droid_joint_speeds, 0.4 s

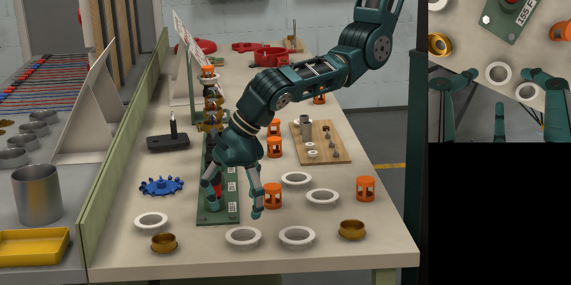R joints -2 20 70 -28 -60 -134, 545 -25 89, 0 0 -100, -81 59 0, 87, tips 0 -52 153, 45 26 153, -45 26 153. Torso joints 811. Base. Camera 1244 934 668, -52 -78 -35, -81 58 -7

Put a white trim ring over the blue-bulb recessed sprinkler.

[-0.03, 0.07, -0.26, -0.05, 0.17, 0.07, 0.41, 0.000, 0.000, 0.000, 0.000, 0.000, 0.000, 0.000, 0.000, 0.000, 0.000, 0.000, 0.000, 0.000]
